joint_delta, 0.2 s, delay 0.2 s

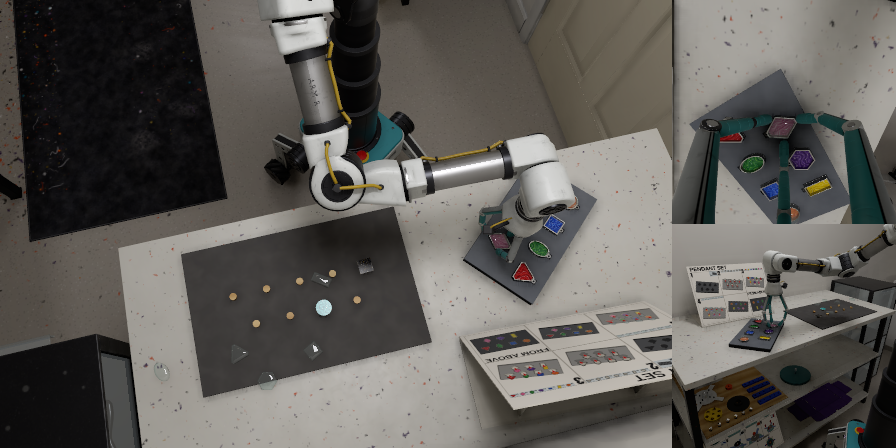R joints 45 30 -58 95 52 -98 -76, 572 -159 34, -1 -2 -100, -60 80 -1, 43, tips 0 -28 199, 24 14 199, -24 14 199. Torso joints 448. Base. Camera 544 -661 1242, -21 22 -95, 74 67 -1

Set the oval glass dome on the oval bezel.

R507509510520514476510503t500498501i501501500m499501500 B500500500
